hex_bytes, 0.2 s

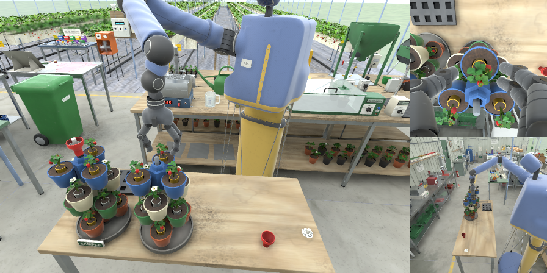R -165 489 677, 0 100 0, 100 0 -7, 72, tips 0 -48 176, 15 46 178, -15 46 178. Base. Camera 895, 0 54 84, 100 -1 0

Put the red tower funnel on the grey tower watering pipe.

7FD80068C800800800840800800800800800800800800800800800800
